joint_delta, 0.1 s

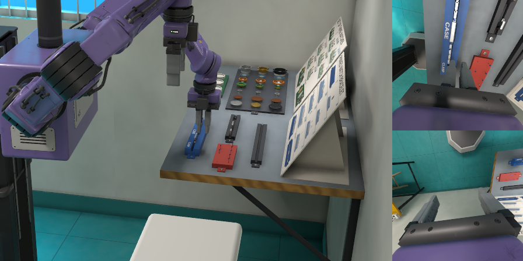R joints 138 46 83 103 76 141 -173, 386 -172 392, 0 0 -100, 0 100 0, 94. L joints 144 46 22 121 -51 -64 -30, 428 265 69, 0 0 -100, 100 -7 0, 14. Torso joints 714. Base. Camera 530 -1562 868, -6 91 -40, 100 8 3

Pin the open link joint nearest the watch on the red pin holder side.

R499501501502501499502500 L411409587415548509513500 B500500500
